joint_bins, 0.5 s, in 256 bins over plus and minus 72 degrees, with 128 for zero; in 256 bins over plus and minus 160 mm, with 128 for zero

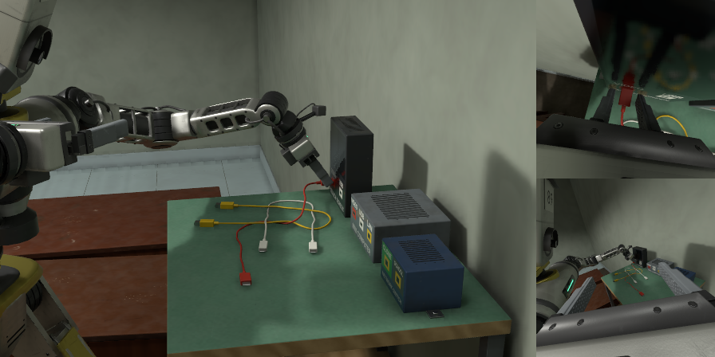R joints 30 52 27 126 -49 77 -19, 301 -209 1230, 23 97 -7, 97 -23 8, 110. L joints 30 65 -18 94 -129 75 31, 522 496 917, 54 20 -82, 34 -94 0, 37. Torso joints 369. Base. Camera 701 -957 1462, -20 92 -35, 98 20 -2

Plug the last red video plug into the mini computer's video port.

128 128 128 128 128 128 128 255 121 138 134 147 143 131 124 101 128 128 128 128
